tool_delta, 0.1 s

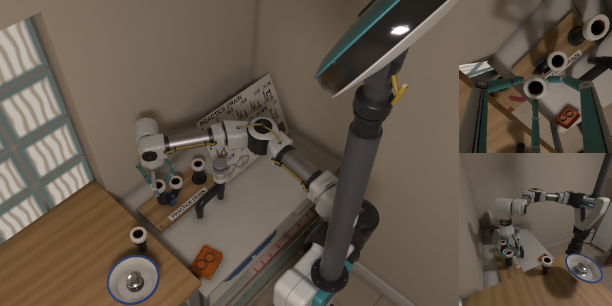R -261 1349 957, 0 100 0, 90 0 -43, 60, tips 0 -37 199, 32 18 199, -32 18 199. Base. Camera 1522, 0 77 64, 100 0 0

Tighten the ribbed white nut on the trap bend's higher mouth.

R500500500500500497501t500500500i500500500m500500500 B500500500
